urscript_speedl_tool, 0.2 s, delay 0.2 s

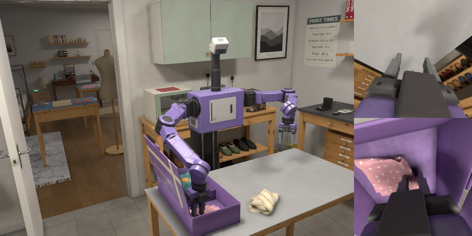R 58 750 1071, -7 100 -4, -91 -8 -40, 28. L 639 624 1569, 0 100 0, -82 0 57, 60. Base. Camera 786, -1 27 96, 100 5 0

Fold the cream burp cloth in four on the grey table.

speedl(in_tool([0.001, -0.014, -0.083, 0.02, -0.02, 0.00]), a=5) # right
rq_move(148) # right
speedl(in_tool([0.000, 0.000, 0.000, 0.00, 0.00, 0.00]), a=5) # left
rq_move(93) # left
set_base([0.000, 0.000, 0.00])
